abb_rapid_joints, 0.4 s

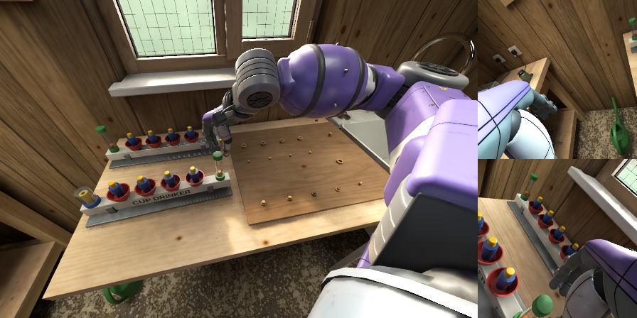R joints 104 80 -72 136 62 -75 58, 438 -262 177, 0 0 -100, 100 -1 0, 37, tips 15 20 124, 24 72 126, 6 72 125, -10 41 59. L joints 127 89 -61 121 91 -92 32, 400 361 340, 0 0 -100, -100 0 0, 96, tips 15 12 123, 21 -106 124, 4 -106 125, -13 -107 122. Torso joints 427. Base. Head -44 44. Camera 147 -57 472, 52 -50 -70, -69 -72 0
T_ROB_R: MoveAbsJ [103.9,80.1,-71.7,135.8,61.6,-75.2,58.4], vmax, fine, tool0;
T_ROB_R: g_MoveTo 37.1;
T_ROB_R: Set_thumb [14.7,19.7,124.4];
T_ROB_R: Set_index [23.9,71.8,125.5];
T_ROB_R: Set_middle [6.0,71.9,125.3];
T_ROB_R: Set_ring [-9.9,41.2,58.5];
T_ROB_L: MoveAbsJ [127.1,88.7,-61.4,120.8,90.8,-92.4,32.1], vmax, fine, tool0;
T_ROB_L: g_MoveTo 96.0;
T_ROB_L: Set_thumb [15.1,12.0,123.1];
T_ROB_L: Set_index [21.1,-105.7,124.2];
T_ROB_L: Set_middle [4.0,-106.2,125.3];
T_ROB_L: Set_ring [-12.5,-106.9,121.5];
Set_torso [426.7];
Set_base [0.0,0.0,0.0];
Set_head [-43.8,44.0];

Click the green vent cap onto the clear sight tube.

T_ROB_R: MoveAbsJ [103.9,96.7,-68.8,137.3,71.8,-67.7,45.6], vmax, fine, tool0;
T_ROB_R: g_MoveTo 59.6;
T_ROB_R: Set_thumb [14.7,10.1,124.3];
T_ROB_R: Set_index [23.8,84.2,125.5];
T_ROB_R: Set_middle [6.0,84.6,125.2];
T_ROB_R: Set_ring [-9.9,40.0,65.7];
Set_base [0.0,-0.1,0.0];
